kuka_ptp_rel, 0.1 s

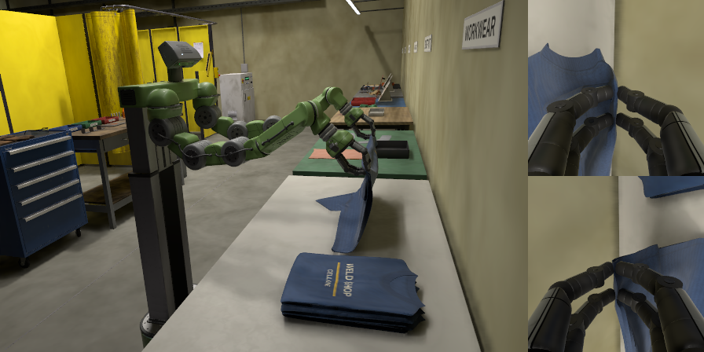R joints 11 58 28 38 159 95 -37, 838 -312 1100, 71 -1 -70, -70 1 -71, 0, tips 18 -8 147, 18 7 146, -18 8 147, -18 -7 148. L joints 9 60 26 37 159 93 -36, 849 285 1100, 71 -1 -71, 71 -1 71, 0, tips 18 7 146, 18 -10 146, -18 -10 146, -18 6 147. Torso joints 621. Base. Camera 874 -1580 1448, -27 92 -28, 96 27 -5

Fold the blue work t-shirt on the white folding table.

R: PTP_REL {A1 0.03, A2 -0.96, A3 0.30, A4 0.63, A5 0.03, A6 -0.03, A7 -0.02}
L: PTP_REL {A1 0.06, A2 -1.31, A3 0.66, A4 0.84, A5 -0.07, A6 0.26, A7 -0.14}
L: GRIP(0.0)
